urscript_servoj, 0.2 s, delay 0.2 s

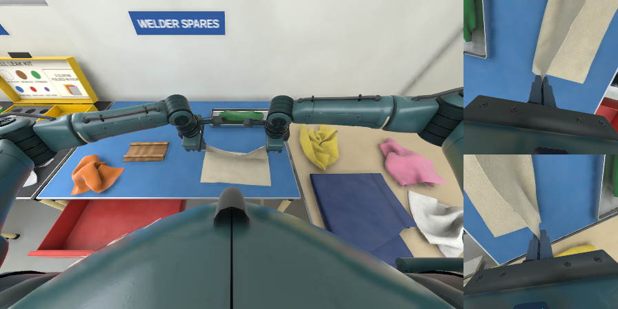R joints 86 35 -102 104 67 -77 -12, 489 -144 898, 27 -9 -96, 96 -6 27, 2. L joints 74 37 -87 104 63 -74 -25, 493 109 902, 29 -12 -95, -95 6 -29, 2. Torso joints 416. Base. Head 0 52. Camera 105 0 1337, 62 0 -78, 0 -100 0
servoj([1.5048, 0.6128, -1.7847, 1.8116, 1.1622, -1.3463, -0.2102]) # right
rq_move(250) # right
servoj([1.2988, 0.6543, -1.5210, 1.8233, 1.1063, -1.2885, -0.4385]) # left
rq_move(251) # left
set_torso([0.416])
set_base([0.000, 0.000, 0.0000])
set_head([-0.0003, 0.8994])

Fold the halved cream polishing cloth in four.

servoj([1.4780, 0.6382, -1.8504, 1.9969, 0.9434, -1.3836, 0.0148]) # right
rq_move(248) # right
servoj([1.2325, 0.7245, -1.5680, 2.0145, 0.8558, -1.2538, -0.2703]) # left
rq_move(250) # left
set_base([0.000, 0.000, 0.0002])
